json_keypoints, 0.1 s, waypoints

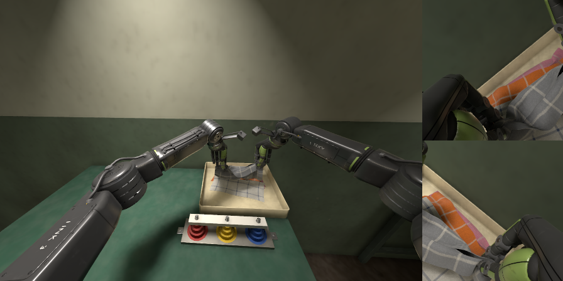R 650 -192 935, -13 11 -99, 98 14 -12, 0, tips 18 42 125, 22 54 127, 7 53 127, -12 47 122, -28 49 110. L 645 -32 927, -9 -9 -99, -98 17 8, 0, tips 17 -33 124, 21 -48 125, 5 -46 125, -12 -47 122, -27 -49 109. Base. Camera 116 2 1308, 90 4 -44, 4 -100 0
{"right": {"points": [665.9, -204.6, 1053.3, 640.0, -193.1, 936.3, 659.6, -190.3, 933.9], "thumb": [17.5, 41.8, 124.7], "index": [22.1, 54.1, 126.7], "middle": [7.3, 53.1, 126.7], "ring": [-12.5, 46.9, 121.7], "little": [-27.9, 48.8, 109.7]}, "left": {"points": [656.1, -20.6, 1046.4, 635.1, -30.3, 928.3, 654.8, -33.7, 926.7], "thumb": [16.9, -32.5, 123.6], "index": [21.0, -47.8, 124.8], "middle": [4.7, -45.7, 124.5], "ring": [-12.4, -46.9, 122.0], "little": [-27.2, -48.6, 109.2]}, "base": [0.0, 0.0, 0.000]}

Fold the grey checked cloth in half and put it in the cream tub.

{"right": {"points": [674.5, -204.8, 1054.4, 648.8, -193.4, 937.3, 668.5, -190.5, 934.9], "thumb": [20.6, 81.0, 100.6], "index": [19.1, 28.2, 113.4], "middle": [4.9, 39.2, 119.1], "ring": [-12.5, 47.2, 121.7], "little": [-27.8, 48.8, 109.7]}, "left": {"points": [670.0, -19.9, 1049.5, 649.1, -29.9, 931.4, 668.8, -33.3, 929.9], "thumb": [19.9, -70.2, 104.5], "index": [18.2, -27.2, 113.4], "middle": [5.2, -36.5, 119.1], "ring": [-12.4, -47.7, 122.0], "little": [-27.1, -49.4, 109.2]}, "base": [-0.1, -0.6, 0.000]}
